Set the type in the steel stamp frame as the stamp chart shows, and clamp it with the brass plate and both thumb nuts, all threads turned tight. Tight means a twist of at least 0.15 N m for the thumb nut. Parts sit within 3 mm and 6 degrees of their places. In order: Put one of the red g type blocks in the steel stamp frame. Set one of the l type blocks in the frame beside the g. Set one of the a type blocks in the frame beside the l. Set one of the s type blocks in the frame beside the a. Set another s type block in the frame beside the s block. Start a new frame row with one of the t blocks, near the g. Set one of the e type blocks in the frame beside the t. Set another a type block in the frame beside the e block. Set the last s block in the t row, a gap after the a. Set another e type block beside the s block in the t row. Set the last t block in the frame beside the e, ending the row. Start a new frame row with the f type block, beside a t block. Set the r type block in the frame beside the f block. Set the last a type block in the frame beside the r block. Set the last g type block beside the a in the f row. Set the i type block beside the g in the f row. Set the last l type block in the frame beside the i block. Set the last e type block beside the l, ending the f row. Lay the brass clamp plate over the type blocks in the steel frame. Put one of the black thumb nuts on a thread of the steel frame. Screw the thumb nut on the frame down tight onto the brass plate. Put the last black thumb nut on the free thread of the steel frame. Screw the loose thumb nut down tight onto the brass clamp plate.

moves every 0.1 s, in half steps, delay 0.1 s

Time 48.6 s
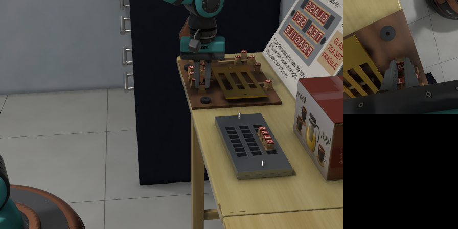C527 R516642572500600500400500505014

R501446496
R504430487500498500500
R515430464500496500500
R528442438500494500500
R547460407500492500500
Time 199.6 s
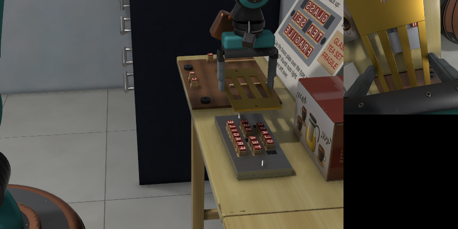C527 R540626531501600498401500488104

R500512378
R499518394501500501500
R498528418
R498538443
R498542468
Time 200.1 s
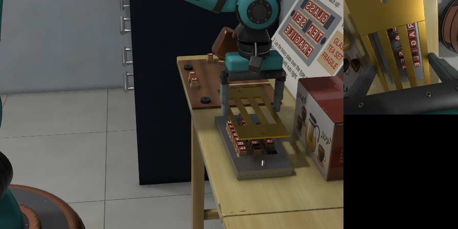C527 R540629508500600500401500487104

R498536484
R497524494
R499510499501500499500
hold
hold
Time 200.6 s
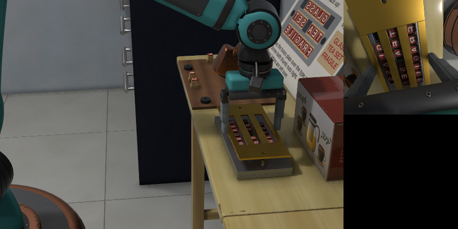C527 R539637504499600500401499487104

hold
hold
hold
R497494503
hold
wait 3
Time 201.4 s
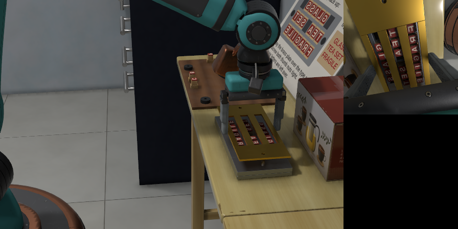C527 R539637504500600500401500487104

R499498501499500501500
R499500501500500503500
R500504500
R499504499
R499504499
R497502500
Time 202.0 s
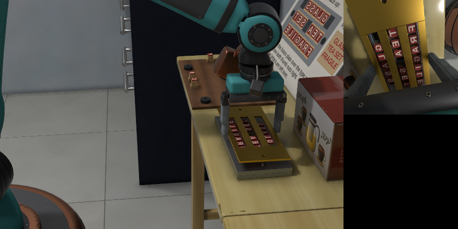C527 R540639504498600500401499487104

R497502500
R497502500
hold
hold
hold
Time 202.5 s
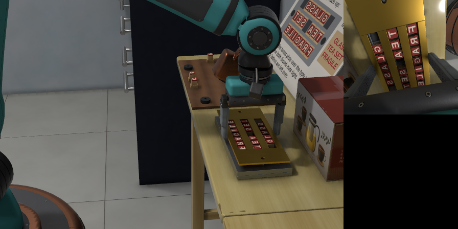C527 R539640504499600500401499487104

hold
R499500501
R499506501
R499510501
R499508501
R499504501
R499502501
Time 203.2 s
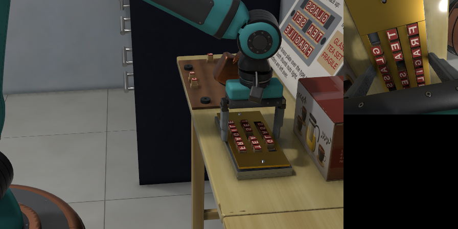C527 R539642504498600500401498487104

hold
hold
hold
R499498501501500501510
hold
hold
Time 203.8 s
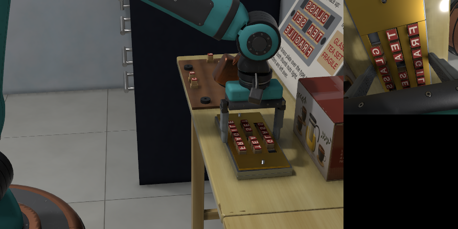C527 R539643504499600500401499487104

R499500499500500500500
R499492499
R497478500
R496462504
R492446514500498500500
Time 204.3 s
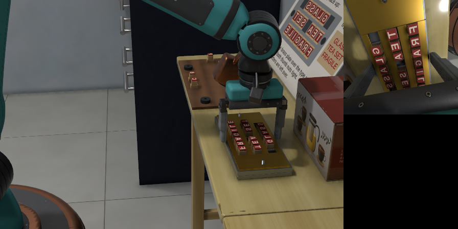C527 R539642504498600501401498487110

R484444537500494500500
R471452569500490500500
R457464600499486499500
R447474626499482499500
R440482639500480500460
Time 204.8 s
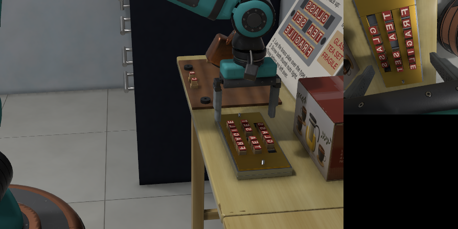C527 R536633513499600500401499483110

R437488645501478499460
R437496645501478499460
R439500643501478499460
R444508632501482499463
R453518610503484500500
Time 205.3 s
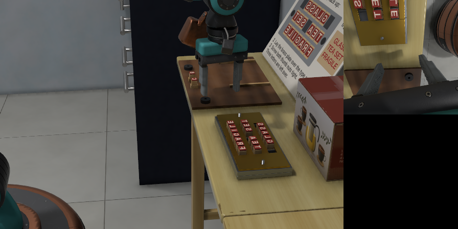C527 R524631542500600499405499469070

R464528579503488500500
R479534546
R489530523
hold
R497506503500500500500
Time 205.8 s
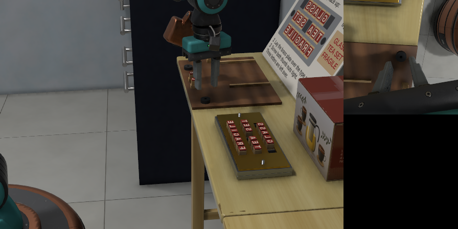C527 R518636557500600500408500461033

R497500500
hold
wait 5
R500496497
hold
hold
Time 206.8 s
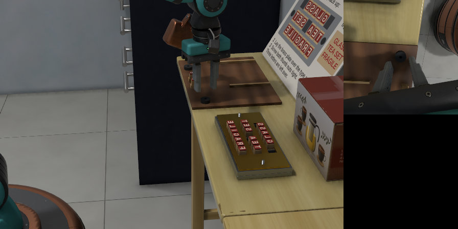C527 R517637558500600500408500461033

hold
R497508497500508500500
R497518497500514500500
R497528497500520500500
R497532497500520500500
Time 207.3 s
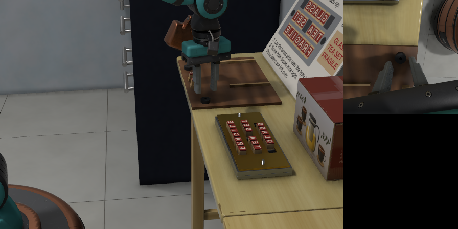C527 R517639557500600500406500466033

R497532497
R499530499
R499520499
hold
hold
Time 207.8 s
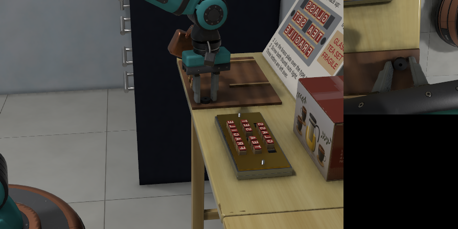C527 R517645557500600500404500473033

R499498499501500499480
hold
hold
R499498499500500500500
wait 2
R499484499
